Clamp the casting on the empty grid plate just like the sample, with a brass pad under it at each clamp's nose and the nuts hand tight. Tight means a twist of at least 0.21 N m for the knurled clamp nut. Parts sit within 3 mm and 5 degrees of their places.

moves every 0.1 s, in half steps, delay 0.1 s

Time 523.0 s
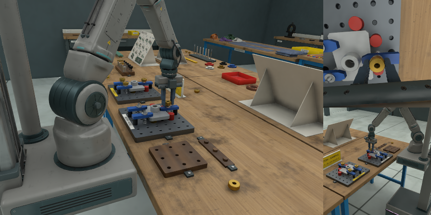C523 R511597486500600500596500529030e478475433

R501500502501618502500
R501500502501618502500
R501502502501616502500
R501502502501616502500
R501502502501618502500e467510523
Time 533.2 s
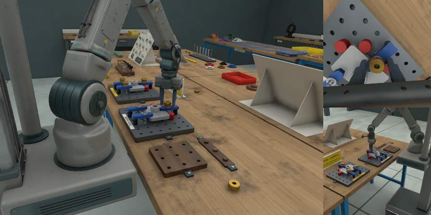C523 R511597487500600500598500481042e473476437

R501500497502386499500
R500500500502384499500
R500498500500384500500
R500500500499386498500
R500500500500396500500
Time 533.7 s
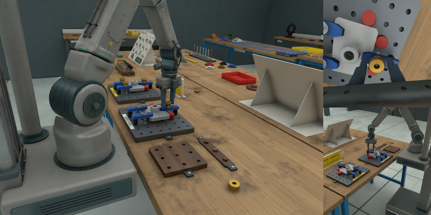C523 R511597487500600500565500576042e481476432

R500500500500418500460
R502500499500484500460e498500501
R500500500500550500470
R500500500500594500500
R501500502500610500500
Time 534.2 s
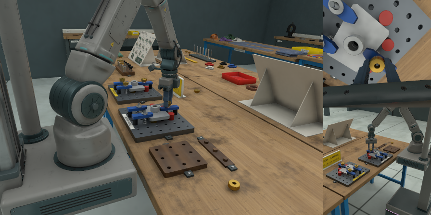C523 R511597487500600500549500587030e483476431

R501500502500616500500
R501500502500616500500
R501500502500616500500
R501500502500618500500
R501500502500618500500e466504524
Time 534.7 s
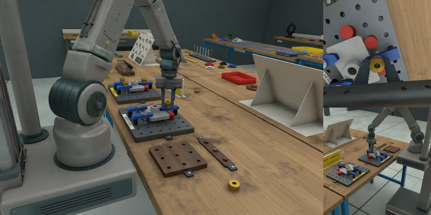C523 R511597486500600500599500489030e475476436

R501502502500616500500
R501502502500616500500
R501502502501616502500
R503502501501616502500
R503502501501618502500
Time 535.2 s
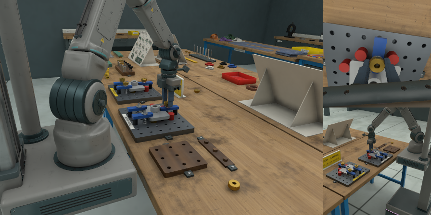C523 R511597487500600500549500413030e468477440

R503502501501618502500
R503502501500616500500e465514527
R503502501500616500500
R503502501500616500500
R503502501500618500500
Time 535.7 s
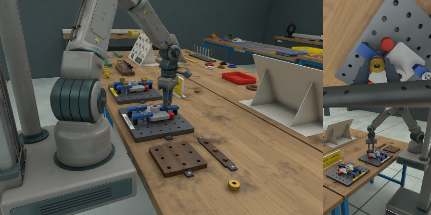C523 R511597487500600500448500415030e459479446

R503502501498616501500
R503502501498616501500e462524531
R502502499498616501500
R502502499498616501500
R502502499498614501500
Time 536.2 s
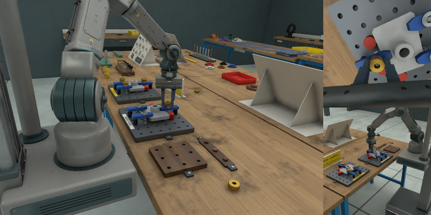C523 R511597487500600500400500504030e450484452

R502502499498606501500
R502502499498588501500e471528526
R500502500500552500500
R500502500500520500500
hold
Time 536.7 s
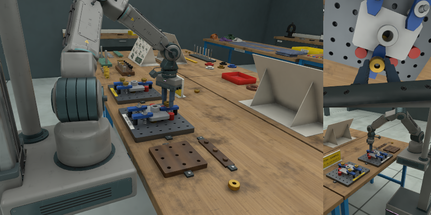C523 R511597487500600500429500570030e443490458

hold
R500502500500464500512
R500502500500426500500
R502502499500400500500
R502498499500388500500
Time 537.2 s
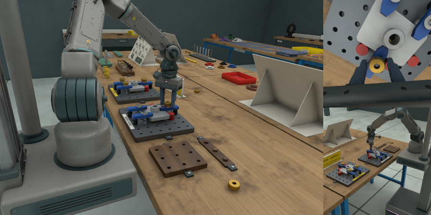C523 R511598487500600500409500542042e445488456

R500498500502384499500
R500498500502384499500e534478476
R500500500500382500500
R500500500500382500500
R500500500500384500500
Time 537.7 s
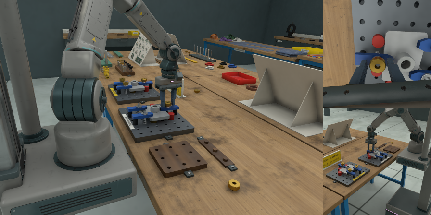C523 R511598487500600500419500441042e454482450

R501498497500384500500
R500498500500382500500
R500500500500382500500
R500500500500384500500e528492480
R499500498500384500500
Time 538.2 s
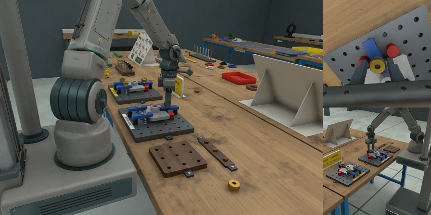C523 R511598487500600500513500401042e464478443

R500498500500382500500
R502498499500382500500
R500500500500384500500
R499500498500384500500
R500500500500382500500
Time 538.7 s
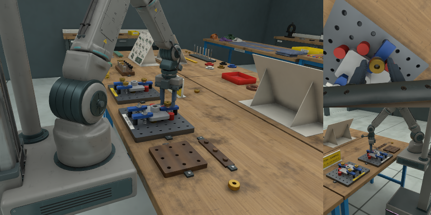C523 R511598487500600500593500464042e472476438

R500500500500382500500e525498483
R500500500500384500500
R500500500500384500500
R502498499500382500500
R500500500500384500500
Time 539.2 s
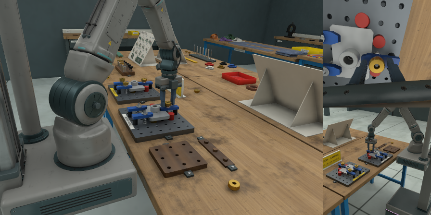C523 R511598487500600500576500565042e480476433

R499500498500396500500
R499500498500418500460
R500500500501482502460
R500500500501550502470e483498510
R500500500500592500500
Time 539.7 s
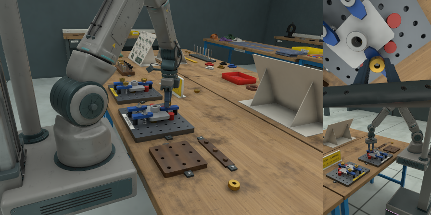C523 R511598487500600500529500596030e486477430

R500500500500610500500
R500500500500616500500
R501500502500616500500
R501500502500616500500
R501500502500616500500
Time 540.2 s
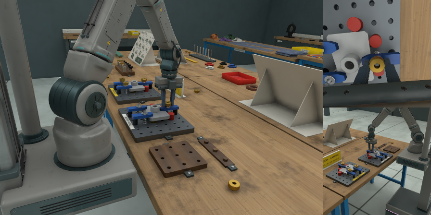C523 R511598486500600500596500527030e478476434

R501500502500614500500
R501500502500614500500e467504523
R501500502500616500500
R501502502500616500500
R501502502501616502500
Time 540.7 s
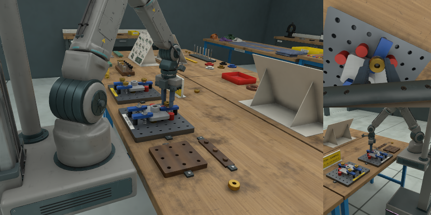C523 R511598486500600500571500430030e470476439

R503502501501616502500
R503502501501616502500
R503502501501614502500e467512526
R503502501501614502500
R503502501500616500500
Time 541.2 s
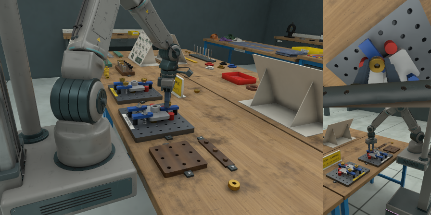C523 R511598487500600500474500403030e462478444

R503502501498616501500
R502502499498614501500
R502502499498604501500
R502502499498592501500
R502502499500578500500
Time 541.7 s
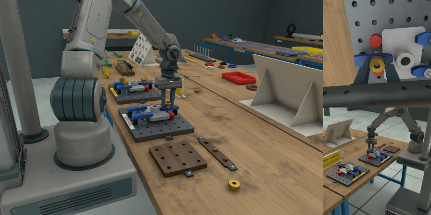C523 R511598487500600500405500469030e453482450

R502502499500568500500e475518521
R502502499500564500500
R502502499498564501500
R502502499498564501500
R502502499500562500500
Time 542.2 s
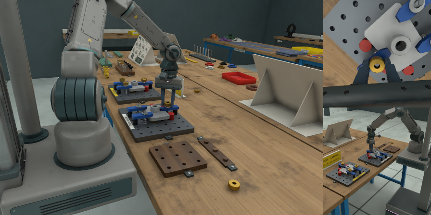C523 R511598487500600500404500527031e448486455

R502502499500562500500
R502502499500558500500
R500502500498536501500
R500502500501514502500
hold
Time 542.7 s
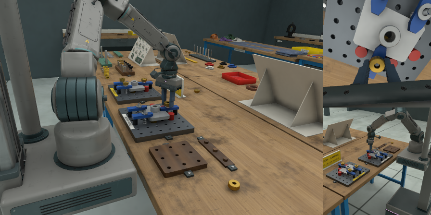C523 R511598487500600500424501565030e443490458

hold
R500502500500502500510
R500502500500502500509
hold
hold
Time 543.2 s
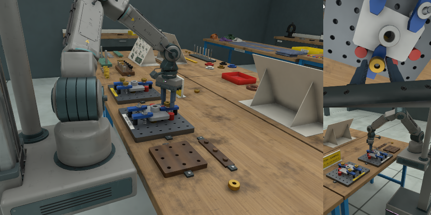C523 R511598487501600500425500566039e443490458

R499498498
R499486498
R502472499
R500458500
R501454497
R505468485500494500500
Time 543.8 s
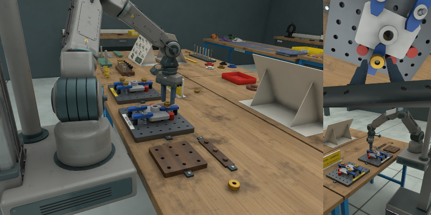C523 R511593487500600500425500566039e442487456

R513486470500486500500
R527498438500470500500
R539500406500456500500e541468463
R548500383500448500500
R552500373500442500505
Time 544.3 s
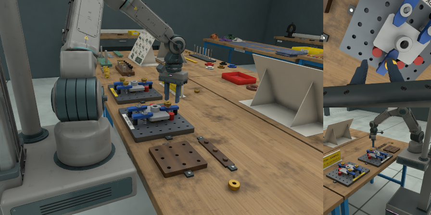C523 R516589474500600500413500549039e447481448

R554500372500440500500
R554500372500440500500
R554498372499440498500
R553498371499440498500
R553500371499438498500
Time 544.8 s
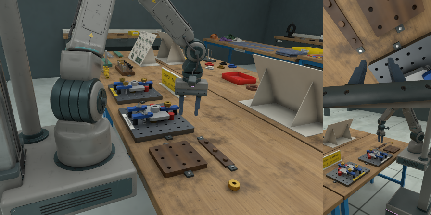C523 R530589441500600501400500498044e465471432

R553500371499438498500
R554500372499440498500
R554502372498440501500
R555514371498440501500
R554532372499442498500
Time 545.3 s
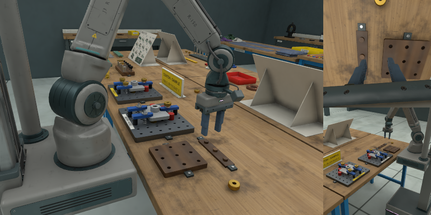C523 R544589407500600500416500445044e481469418

R547552385499446498500
R539562404499454498500
R526550437499470498500
R513530467499484498500e534520487
R503512489
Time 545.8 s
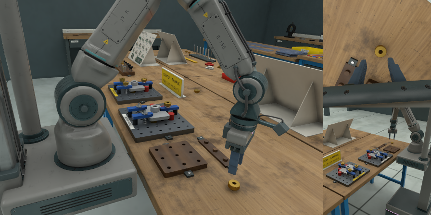C523 R555601380500600500447500415044e502477407

R501504497
hold
hold
R498520501
R497540499
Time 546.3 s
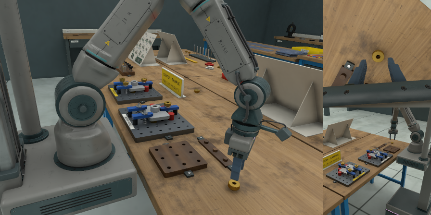C523 R556603378500600500449500414044e504478407

R498548497
R498544497
R497532499
R498522501
hold
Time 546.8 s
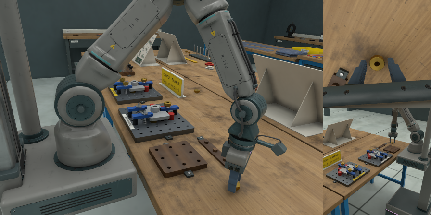C523 R555613378500600500449500414044e511483405

R500502500500500500460
R500500500500500500460
R500500500500500500461
hold
R500498500
R500488500
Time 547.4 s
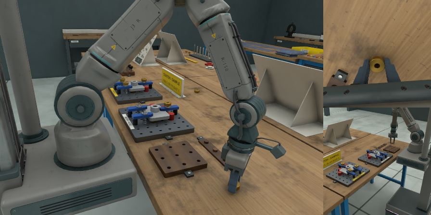C523 R555614378500600500449500414030e511484405

R498472501500498500500
R493444508500488500500
R487418517500474500500
R473408537500448500500
R458414552500424500500
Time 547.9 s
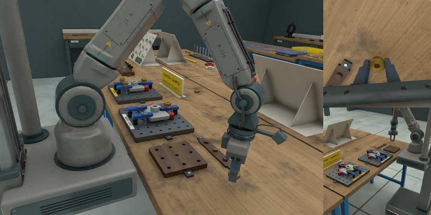C523 R554604380500600500458500409030e503477406

R451442563500408500500
R448472567498400501500
R448492569498398501500
R446498570501398502500
R445498569501396502500
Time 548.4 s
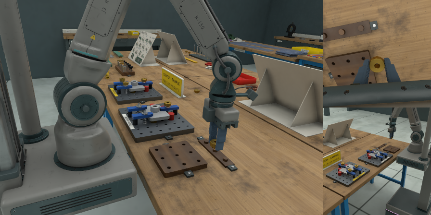C523 R542591396500600499537499407030e483466402

R447498568500396500500
R446500570500396500500
R446500570500398500500
R448500569500398500500
R448498569500396500500
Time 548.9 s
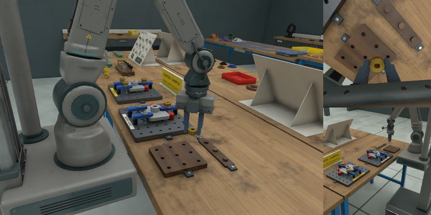C523 R527591414500600499597500477030e474463400

R446498570501396502500
R445500569501396502500
R447500568500398500500
R448500569502398499500
R446500570503396501500
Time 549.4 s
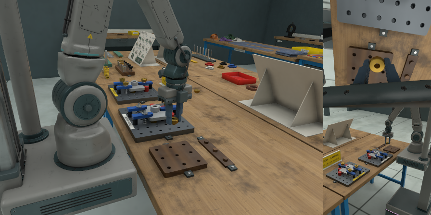C523 R513590433500600499575500566030e469462402

R448500569501396502500
R448498569500398500500
R446498570500398500500e493504525
R445500569500396500500
R447500568501398502500
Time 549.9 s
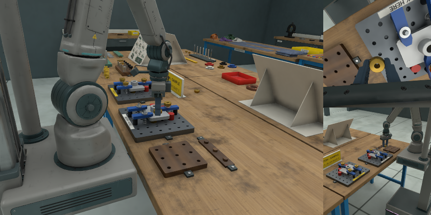C523 R499590451500600499490501599030e467463406

R454500561501410502500
R462498550503426501500
R475500533502450499500
R487500517500474500500
R496498505500490500500
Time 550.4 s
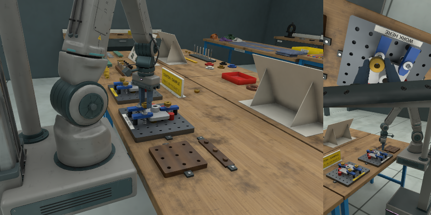C523 R488591465500600500425500567030e468464412

R498498501
hold
hold
R500510500
R499518498499500503500
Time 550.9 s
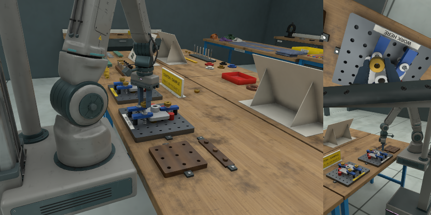C523 R487590466500600500422500563030e468464412

R499518498
R500512500500500500500
R500510500
R500512500
R500512500
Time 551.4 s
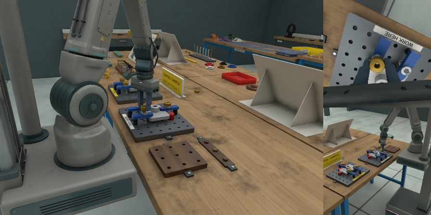C523 R487594466500600500422500563030e471466415

R500508500500506500500
R500504500500534500500
R500504500500568500500
R500504500500596500500
R500504500500610500500
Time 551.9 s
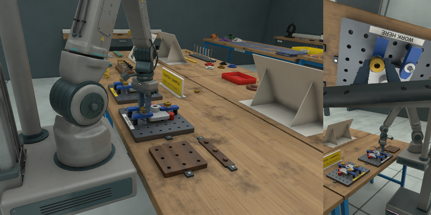C523 R487596466500600500440500580030e471466417

R500504500500614500500
R500504500500616500500
R500504500500616500500e478500515
R500504500500616500500
R501504502498616501500
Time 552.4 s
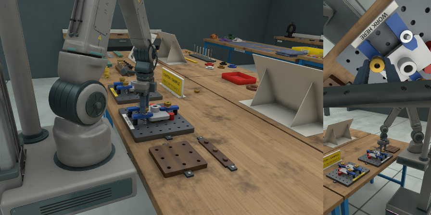C523 R487596466500600500545500589030e465466419

R501504502498616501500
R501504502500616500500
R501504502500616500500
R501504502500616500500
R501504502500616500500e478504515
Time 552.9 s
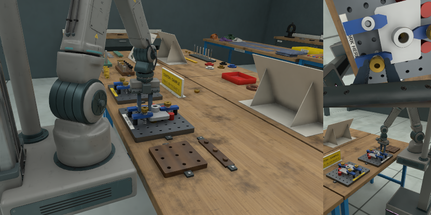C523 R487596466500600500599500516030e462466421

R501504502498616501500
R500504500498616501500
R500504500500616500500
R500504500500616500500
R500504500500616500500e476506518
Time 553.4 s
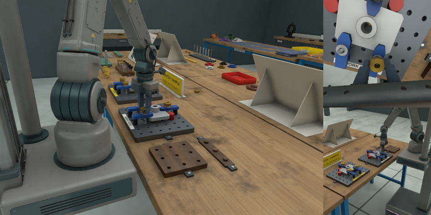C523 R487596466500600500563500423030e456466423

R500504500500618500500
R500504500500618500500
R500504500500616500500
R500504500498616501500e471512521
R500504500498616501500
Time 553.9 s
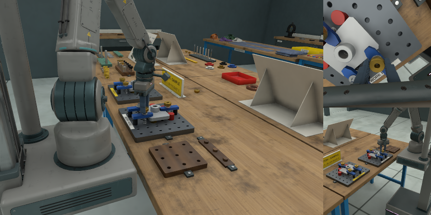C523 R487596466500600500464500407030e450467427

R500504500500616500500
R500506500500616500500e462516526
R500506500498616501500
R500506500498616501500
R500506500498616501500
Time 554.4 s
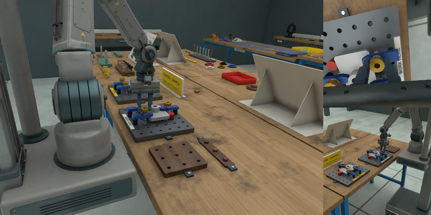C523 R487596466500600500401500484030e441470432

R500506500498614501500
R500506500498604501500
R500506500500588500500
R500506500500554500500
hold
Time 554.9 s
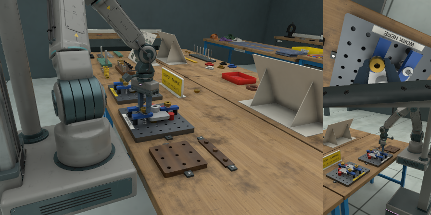C523 R487596466500600500429500571030e430476438

hold
hold
R500500500
hold
hold
hold
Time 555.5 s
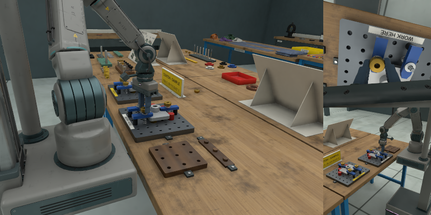C523 R487596466500600500436500577030e429476438

R500502500500466500512
R500506500500428500500
R500506500500400500500
R500500500500388500500
R500498500501382502500
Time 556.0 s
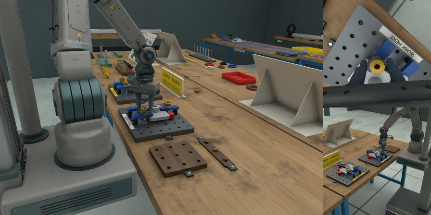C523 R487597466500600500405500532042e435473436

R500500500503382501500
R501500502502382499500
R500498500502382499500
R500498500500382500500
R502500499500382500500
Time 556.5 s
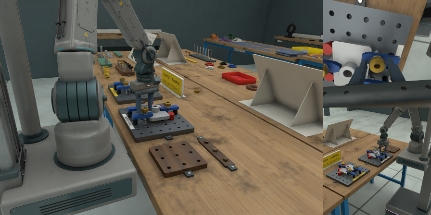C523 R487597466500600500427500431042e446469429

R499500498500380500500
R499500498501380502500
R500500500501382502500e521496488
R503500501502382499500
R500498500502382499500
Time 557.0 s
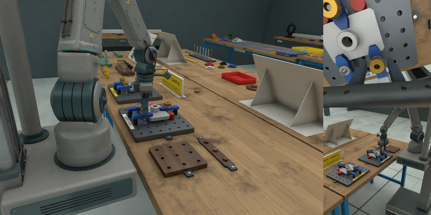C523 R487597466499600500527500404042e454467426

R499498498500382500500
R500500500500382500500
R500500500500382500500
R502500499500382500500
R502500499502382499500
